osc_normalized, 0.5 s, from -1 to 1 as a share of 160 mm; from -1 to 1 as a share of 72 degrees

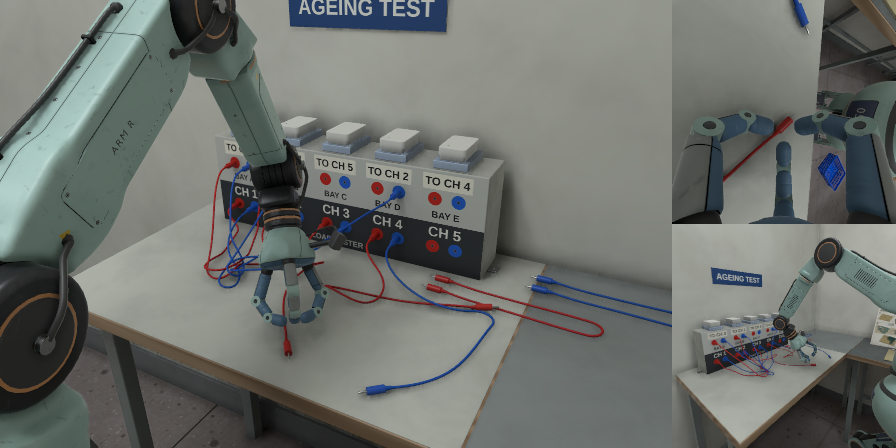R 359 27 38, -41 -46 -79, -91 29 31, 26, tips 0 -21 133, 18 11 132, -18 10 133. Base. Camera -153 -468 546, 71 56 -43, 61 -79 -3

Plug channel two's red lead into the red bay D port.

[-0.085, 0.024, -0.205, -0.001, 0.000, -0.030, 0.86, 0.000, 0.042, -0.013, -0.049, -0.030, -0.025, 0.056, -0.030, -0.025, 0.000, 0.000, 0.000]
